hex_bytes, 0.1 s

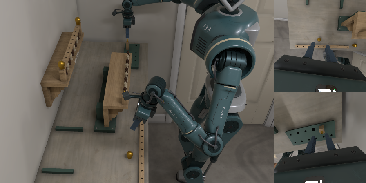R -44 964 1705, 0 100 0, 2 0 100, 32. L 6 870 841, -35 94 6, 20 1 98, 36. Base. Camera 1094, 1 64 77, 100 -2 0

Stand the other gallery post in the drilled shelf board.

7FD809862800800800B4C800800800800800800AC5800800800
